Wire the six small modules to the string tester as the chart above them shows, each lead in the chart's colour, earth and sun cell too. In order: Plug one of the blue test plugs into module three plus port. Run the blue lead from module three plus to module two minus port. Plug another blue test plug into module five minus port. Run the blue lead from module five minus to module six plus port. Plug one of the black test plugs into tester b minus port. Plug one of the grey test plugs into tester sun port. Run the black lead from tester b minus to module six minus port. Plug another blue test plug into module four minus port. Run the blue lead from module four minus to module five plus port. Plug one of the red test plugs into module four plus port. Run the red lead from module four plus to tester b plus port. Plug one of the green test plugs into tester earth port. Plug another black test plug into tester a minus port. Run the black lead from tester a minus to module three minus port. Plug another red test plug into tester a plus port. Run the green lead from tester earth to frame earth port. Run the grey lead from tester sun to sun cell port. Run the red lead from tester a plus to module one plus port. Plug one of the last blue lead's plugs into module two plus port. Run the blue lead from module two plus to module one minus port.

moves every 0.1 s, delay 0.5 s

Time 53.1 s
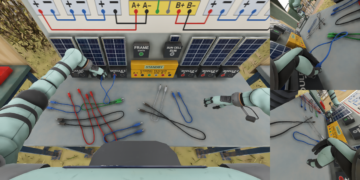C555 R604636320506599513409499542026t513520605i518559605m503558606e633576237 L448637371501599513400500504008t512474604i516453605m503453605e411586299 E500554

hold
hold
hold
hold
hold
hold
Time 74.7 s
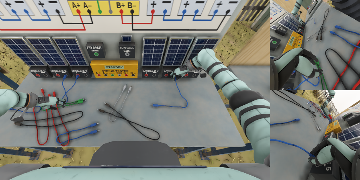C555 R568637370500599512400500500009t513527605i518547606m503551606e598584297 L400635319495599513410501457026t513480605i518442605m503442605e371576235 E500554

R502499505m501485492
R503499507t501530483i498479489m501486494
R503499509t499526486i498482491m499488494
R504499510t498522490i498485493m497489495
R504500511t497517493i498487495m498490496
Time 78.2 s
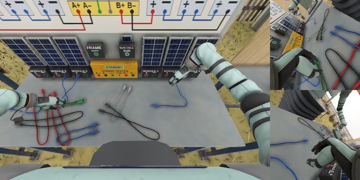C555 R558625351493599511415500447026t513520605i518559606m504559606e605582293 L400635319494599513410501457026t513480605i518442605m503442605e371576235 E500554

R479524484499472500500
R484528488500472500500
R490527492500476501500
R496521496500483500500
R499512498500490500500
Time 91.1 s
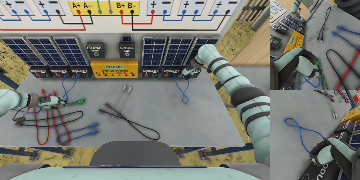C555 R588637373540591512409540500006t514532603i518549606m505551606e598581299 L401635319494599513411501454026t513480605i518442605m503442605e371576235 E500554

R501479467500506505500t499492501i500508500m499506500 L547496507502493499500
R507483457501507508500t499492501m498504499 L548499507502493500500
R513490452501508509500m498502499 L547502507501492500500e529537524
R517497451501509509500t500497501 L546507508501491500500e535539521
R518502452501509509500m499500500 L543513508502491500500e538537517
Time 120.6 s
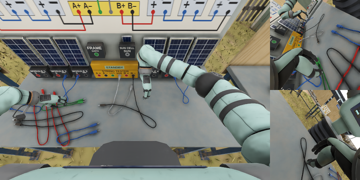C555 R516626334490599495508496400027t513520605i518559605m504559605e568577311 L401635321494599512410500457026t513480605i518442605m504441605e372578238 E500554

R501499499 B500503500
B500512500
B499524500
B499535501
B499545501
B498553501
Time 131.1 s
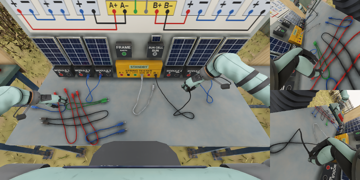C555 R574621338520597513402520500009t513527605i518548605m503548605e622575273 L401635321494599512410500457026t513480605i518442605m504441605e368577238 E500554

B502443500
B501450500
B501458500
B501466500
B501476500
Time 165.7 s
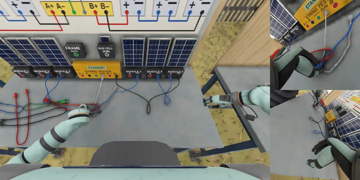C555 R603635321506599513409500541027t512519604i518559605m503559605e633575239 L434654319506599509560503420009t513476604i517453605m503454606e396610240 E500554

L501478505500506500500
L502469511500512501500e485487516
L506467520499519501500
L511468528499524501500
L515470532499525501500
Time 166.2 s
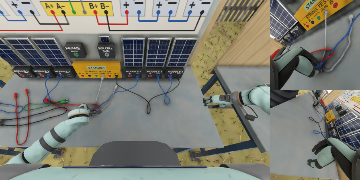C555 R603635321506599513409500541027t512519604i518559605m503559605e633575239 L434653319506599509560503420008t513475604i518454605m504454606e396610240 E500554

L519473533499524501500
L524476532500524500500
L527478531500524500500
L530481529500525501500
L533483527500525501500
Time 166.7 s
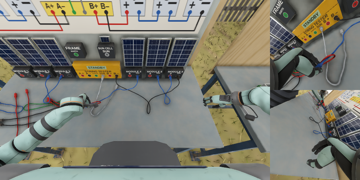C555 R604635321506599513409500541027t512519604i518559605m503559605e633575239 L437638328506600506536503407008t513475604i518454605m504454606e389603251 E500554

L536485522500526501500
L537488517500526501500
L538491511500526500500
L538494504501527501500
L537496497501527501500
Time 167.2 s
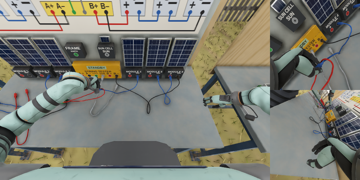C555 R604635321506599513409500541027t512519604i518559605m503559605e633575239 L451626345505600502490502401008t513475604i518454605m504454606e390594272 E500554

L535498492501526501500
L533500486501526500500
L531502482501527500500
L527503479501527501500
L523503477501526501500
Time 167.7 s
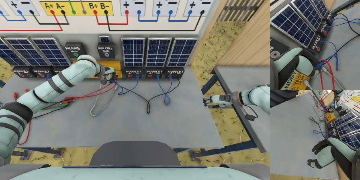C555 R604635321506599513409500541027t512519604i518559605m503559605e633575238 L472621354503600499442501418008t513475604i518454605m504454606e400589289 E500554

L518503478501526500500
L513503480501526500500
L507502485501521500500
L503500491501516500500
L500499495500509500500
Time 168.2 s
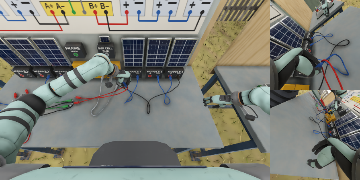C555 R603635321506599513409500541027t512519604i518559605m503559605e633575238 L490622346500600500410500457008t513475604i518454605m504454606e409588296 E500554

hold
hold
L499499499
B500499500
B500491500
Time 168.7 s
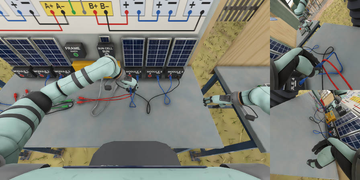C555 R603635321506599513409500541027t512519604i518559605m503559605e633575238 L497624337500600503400500499008t513475604i518454605m504454606e413588299 E500554

B500476499
B500462499
B500453499
B500451499
B499457499
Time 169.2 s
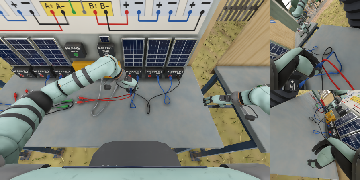C555 R603635321506599513409500541027t512519604i518559605m503559605e633575238 L497624337500600502400500501008t513475604i518454605m504454606e414588299 E500554

B499468499
B500484500
hold
hold
hold
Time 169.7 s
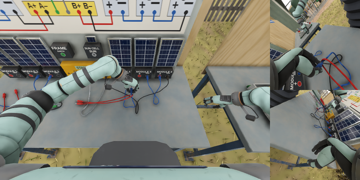C555 R604636321505599513409500541027t512519604i518559605m503559605e632575238 L498624337500600502400500501008t513475604i518454605m504454606e414588299 E500554

hold
hold
hold
hold
hold
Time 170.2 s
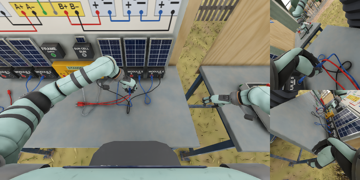C555 R602635321506599513409500541027t512519604i518559605m503559605e633575239 L496624337501600502400501501008t513475604i518454605m504454606e413588298 E500554

hold
hold
hold
hold
L501504508
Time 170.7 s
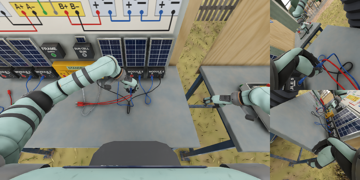C555 R603636321505599513409500541027t512519604i518559605m503559605e632575238 L497624337500600502400500501008t513475604i518454605m504454606e412588299 E500554

L499509519
L498514529
L498518536
L498518538
L498517537
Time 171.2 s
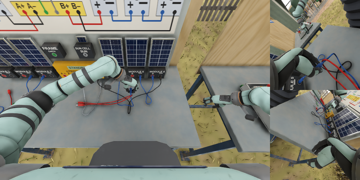C555 R604635321506599513409500541027t512519604i518559605m503559605e633575238 L497624337500600502400500501008t513475604i518454605m504454606e414588299 E500554

L499513532
L500508524
L499503516
L498500509
L499499504
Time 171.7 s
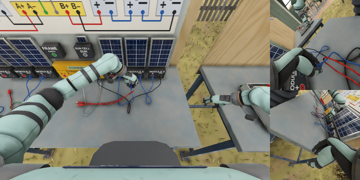C555 R603635321506599513409500541027t512519604i518559605m503559605e633575238 L497633354500600501400500501008t513475604i518454605m504454606e424588303 E500554

L499498501
hold
hold
hold
hold
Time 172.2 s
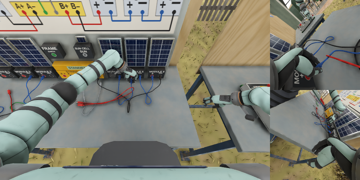C555 R603635321506599513409500541027t512519604i518559605m503559605e633575238 L497638366500600501400500501008t513475604i518454605m504454606e436585307 E500554

L500499499502500500500
L502500500505500500500
L502500501506500500500
L500499501
L499498502
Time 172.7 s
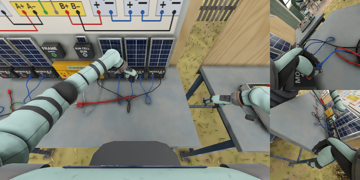C555 R603635321506599513409500541027t512519604i518559605m503559605e633575238 L497638367500600502400500501008t513475604i518454605m504454606e436585307 E500554

L499498502
L499498502
L499498502
L499498502
L500498502
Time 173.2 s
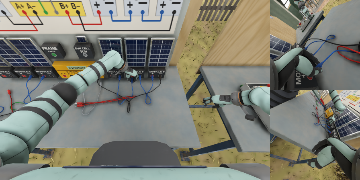C555 R603635321506599513409500541027t512519604i518559605m503559605e633575238 L498638368500600508400500501008t513475604i518454605m504454606e436586306 E500554

L499498502
L499497502
L499497503
L499497504
hold
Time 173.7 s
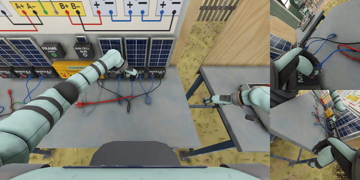C555 R603635321506599513409500541027t512519604i518559605m503559605e633575238 L498638370500600508400500501008t513475604i518454605m504454606e437585307 E500554

L499498501
hold
hold
L498498501t500489497i499507498m500505498
L499498502t500499500i500501500m500501500
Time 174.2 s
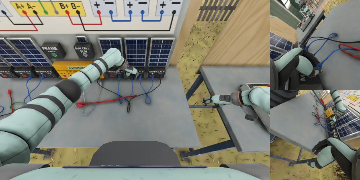C555 R603635321506599513409500541027t512519604i518559605m503559605e633575238 L498638372500600508400500501008t513475604i518454605m504454606e440583308 E500554

L499499502t500501500i500499500m500499500
Lt500501500i500499500m500499500
L497499496503499499500t499502499i500498499m500498499
L496499489505499499500t499502499i500498499m500497499
L496499489t499504500i500493500m500492499
Lt499501500
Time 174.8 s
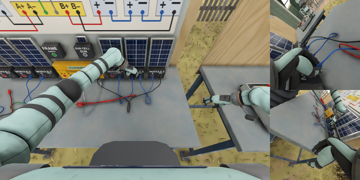C555 R603635321506599513409500541027t512519604i518559605m503559605e633575238 L498638372500600508400500501010t514476605i518453606m504453606e441583309 E500554

L499498498500500500500t499498501m500496500
hold
Lt500496500i499503500m500503500
Lt500493500i499505500m500505500
Li500505500m500506500
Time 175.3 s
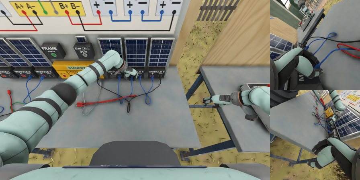C555 R603635321506599513409500541027t512519604i518559605m503559605e633575238 L497638370500599513400500500017t514479604i518449605m504449606e435586306 E500554

Lt500495500i500505500m500506500
Lt500499500i500505500m500501500
L499498499i500506500
Lt501489497i500505498m500505498
Lt503475489i499513493m500510495
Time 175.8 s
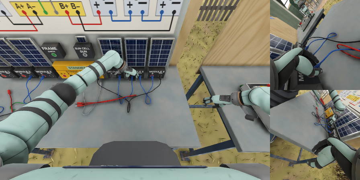C555 R603635321506599513409500541027t512519604i518559605m503559605e633575238 L497638370500599513400500500015t513475605i518448605m504447606e434586306 E500554

Lt504468485i499517491m500512495
L498498501t504471486m500512494
L497498504500500501500t504469484i500520490m501514494
L496498508t506466481i502523488m501515493
R499499501 L495499510500499500500t507463477i501525486m501516492
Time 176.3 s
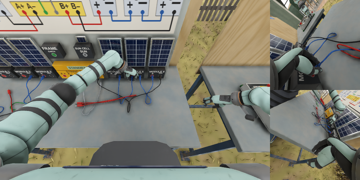C555 R603635321506599513409500541027t512519604i518559605m503559605e633575238 L497638370500599513400500500009t513473605i518453606m504450606e434586306 E500554

L495499510m501517491
L495499510t505464478
L495498510t505463477
L494498511
L494498511
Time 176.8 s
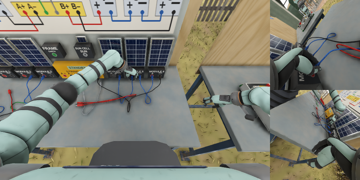C555 R603635321506599513409500541027t512519604i518559605m503559605e632575239 L497638371500599512400499501006t512470604i516452605m504450606e436585308 E500554

L494498511
L496498511
L498498510
L500498504
L501498499
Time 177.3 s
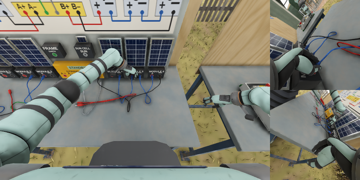C555 R603635322506599513409500541027t512519604i518559605m503559605e632575240 L496638374500599512400500501005t515468604i520451606m506448606e439583310 E500554

L501499499
hold
hold
hold
L500497500t503471485i497521490m498514494
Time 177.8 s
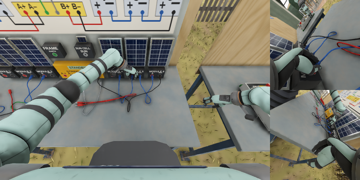C555 R603635322506599513409500541027t512519604i518559605m503559605e633575240 L496638373500599512400500501005t515468604i519451606m506448606e439584309 E500554

L500496500t501489496i499507497m499505498
L500496500t501500500i500499500m501499500
L500495500t500501500i500498500m501499500
L500491497i500498500m501498500
L499486493500498500500t500501499i500498500m501498500
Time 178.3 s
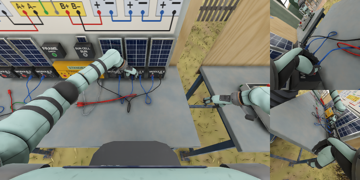C555 R604635321506599513409500541027t512519604i518559605m503559605e633575239 L497638372499599512400499500005t514468604i519452605m506449606e437585308 E500554

L494481485500491500500t500505500i500495500m501495500
L489478476500483499500t499509500i499492500m499494499
L478480469500477499500i499494500m498496499
L468484467500474499500m498498499
L461488469500475499500t499502500
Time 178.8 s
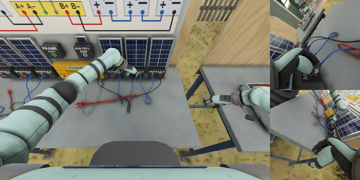C555 R603635321506599513409500541027t512519604i518559605m503559605e633575238 L497635371499599512400499500010t514471604i519449606m506447607e436584307 E500554

L456491473500476499500m499500500
L453494476499477499500
L452496479499479499500i499500500
L451499480500480500500
L450501480500479500500
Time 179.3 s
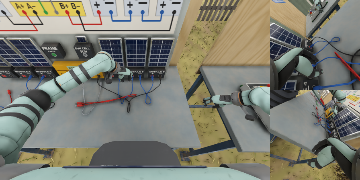C555 R603635321506599513409500541027t512519604i518559605m503559605e633575238 L486626357495599512407500462025t513479604i518442606m505441605e413586299 E500554

L450503482500479500500
L450505483500479501500
L451508484500479501500e480496463
L452511485500478500500e484499463
L453516486501476500500
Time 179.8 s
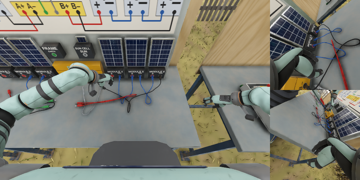C555 R604635321506599513409500541027t512519604i518559605m503559605e633575238 L460624345492599510431502428026t513480604i518441606m504441606e390585282 E500554

L456522487501475501500
L464527490500474501500
L473531493500474501500
L485526496501480501500
L495518498501488501500
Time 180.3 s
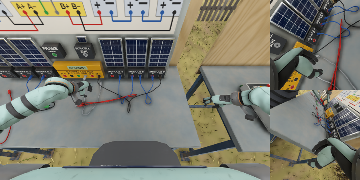C555 R604635321506599513409500541027t512519604i518559605m503559605e633575239 L433629336489599507466503406026t513480604i517441606m504441606e378583261 E500554

L499509499500494501500
L500502500
hold
hold
hold
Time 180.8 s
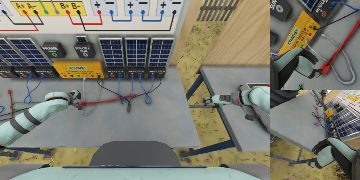C555 R604635321506599513409500541027t512519604i518559605m503559605e633575239 L418643332487599503508504400026t513480604i517441606m504441606e380591249 E500554

hold
hold
L501499499
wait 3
L499502498t500499500i500502499m500502499
L499506496t501490498i500508498m500504499
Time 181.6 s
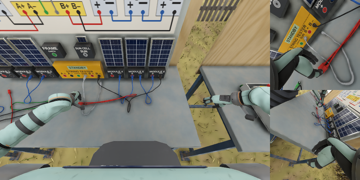C555 R604635321506599513409500541027t512519604i518559605m503559605e633575239 L418645332486599502511504401026t513480604i517441606m504441606e381594249 E500554

L499508495t500499500i500503500m500502500
L499508495t500493498i500504499m500502499
L499507497t501481494i500512496m500507498
L499505499t500499500i500501500m500501500
L500504499t501493498i500505499m500503500
L500504499t499511504i500492503m500497502
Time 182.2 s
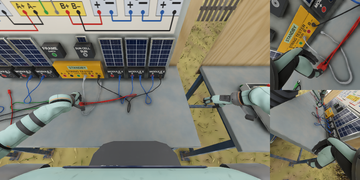C555 R604635321506599513409500541027t512519604i518559605m503559605e633575239 L418647331486599502511503401021t513478604i517444605m504443605e382595248 E500554

L499503500m500498501
L499503500
L500503501
L500504501t500502500i500498500
L499504502
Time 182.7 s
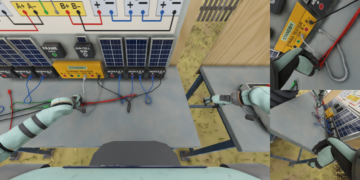C555 R604635321506599513409500541027t512519604i518559605m503559605e633575239 L418651330486599502511504401006t514468602i517451604m504447604e383596247 E500554

L499504502
L499504502i501499500
L498502503i501500500
hold
L499501500
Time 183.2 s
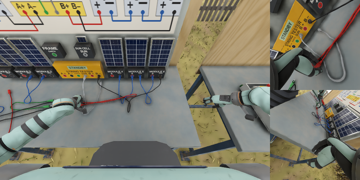C555 R604635321506599513409500541027t512519604i518559605m503559605e633575239 L418653331486599502511504401018t513476605i517445605m504445605e383597247 E500554

hold
Li499500500m499498501
hold
hold
hold
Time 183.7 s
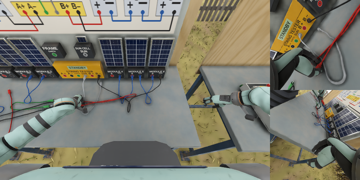C555 R604635321506599513409500541027t512519604i518559605m503559605e633575239 L418654332486599502511504401018t513476605i518445605m504446605e384598249 E500554

Lm500497501
L498500499
hold
L498501499
hold
hold
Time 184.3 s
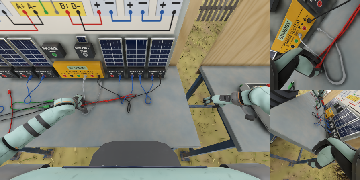C555 R604635321506599513409500541027t512519604i518559605m503559605e633575239 L418654332486599502511504401018t513476605i517445605m503446605e384598248 E500554

hold
Lt500495500i500505500m500504500
Lm500505500
Lt500495500i500505500m500505500
Lt500499500i500504500m500505500
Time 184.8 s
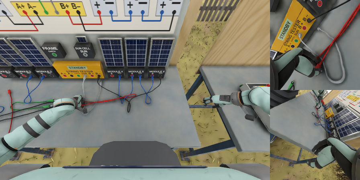C555 R604635321506599513409500541027t512519604i518559605m503559605e633575239 L418654332486599503511504401019t513476605i517445605m503445605e384598248 E500554

Li501500500m500505500
Lt501494498i500504498m500501499
Lt501486496i500508497m501502498
Lt502480492i499512495m501504497
Lt502480493m501505498
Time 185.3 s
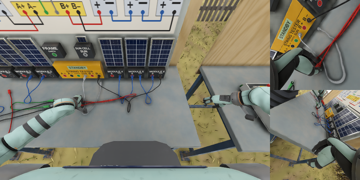C555 R604635321506599513409500541027t512519604i518559605m503559605e633575239 L418654332486599502511504401011t513473605i517449606m503449605e384598248 E500554

Li499512496
L499497500t502482493m500506497
L499492500
L500483500499503500500
L501472500497510500500
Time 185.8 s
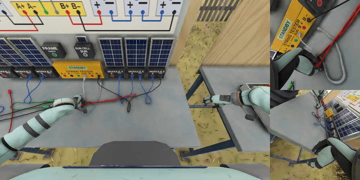C555 R604635321506599513409500541027t512519604i518559605m503559605e633575239 L418654332486599502511504401008t513471604i518450605m504450605e384598248 E500554

L506467502496517499500
L512468504494522500500
L518472506493525501500
L523477509493527501500
L529481512493527501500
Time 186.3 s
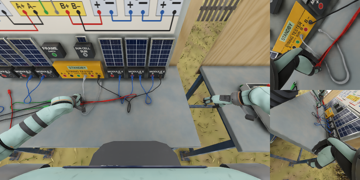C555 R604635321506599513409500541027t512519604i518559605m503559605e633575239 L418649332486599501507502400008t513471604i517450605m504450605e383596248 E500554

L533485514493527502500
L536489515494527503500
L537493516494526503500
L537496518495526504500
L536498519496526505500
